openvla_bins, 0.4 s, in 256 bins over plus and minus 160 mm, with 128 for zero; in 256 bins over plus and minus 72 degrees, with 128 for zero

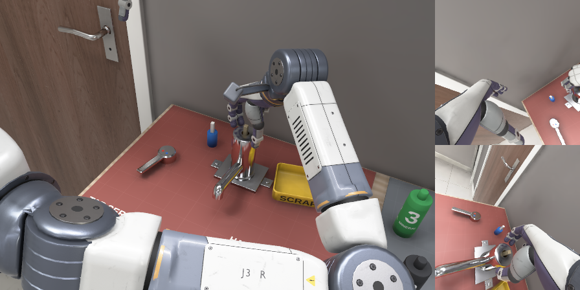R 58 -29 796, -3 74 67, -43 -61 66, 58, tips 15 10 124, 24 83 126, 6 83 125, -10 40 66, -21 39 59. L -134 -259 711, -3 74 67, -45 59 -67, 96, tips 15 12 123, 21 -106 124, 4 -106 125, -13 -107 122, -28 -104 102. Camera 1487, 3 -74 -67

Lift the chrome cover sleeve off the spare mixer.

127 131 131 128 129 128 89 128 131 128 128 121 128 128 125 128 128 128 128 128 128 128 128 128 128 128 128 128 255 128 128 128 128 128 128 128 128 128 128 128 128 128 128 128
